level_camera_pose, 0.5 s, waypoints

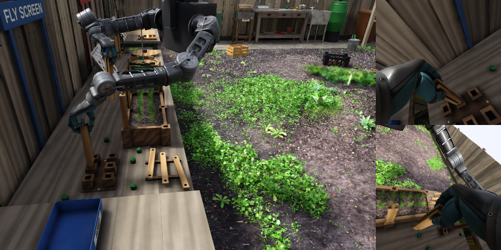R -385 352 1316, -2 100 -4, 88 0 -48, 22, tips 14 27 124, 23 64 125, 7 64 125, -10 43 55. L -408 527 936, 0 100 0, 99 0 14, 22, tips 15 -27 124, 24 -64 125, 6 -64 125, -10 -40 63. Base. Camera 1481, 1 47 88, 100 -2 0
R404588579498600496588500452022t500500500i500500500m500500500r500500500 L398632484500600500599500514022t500500500i500500500m500500500r500500500 B500500500

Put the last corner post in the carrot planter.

R404588579498600496588500452007t502528491i498488496m498485494 L395612489500600500597500525007t503473490i498515495m499511495r500500496
